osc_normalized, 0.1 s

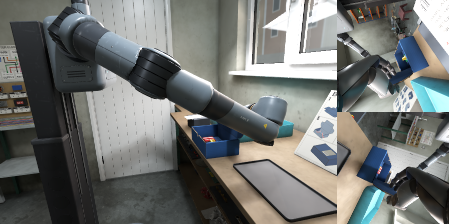R 639 -128 962, 59 70 -40, -78 63 -5, 24, tips 17 29 123, 26 69 124, 6 68 124, -13 40 65. L 627 192 959, 61 -68 -42, 75 66 3, 27, tips 17 -26 123, 26 -70 124, 6 -69 124, -13 -40 66. Base. Camera 273 -786 1192, 10 97 -23, 99 -12 -6

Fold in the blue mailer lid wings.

[-0.003, 0.021, -0.001, 0.000, 0.000, 0.000, 0.60, 0.003, 0.054, -0.014, -0.003, -0.030, -0.007, 0.000, -0.027, -0.006, 0.000, 0.000, -0.008, -0.002, -0.016, -0.001, 0.000, 0.000, 0.000, 0.48, -0.004, 0.048, 0.011, 0.000, -0.006, 0.004, 0.000, -0.002, 0.008, 0.000, 0.000, 0.012, 0.000, 0.000, 0.000]
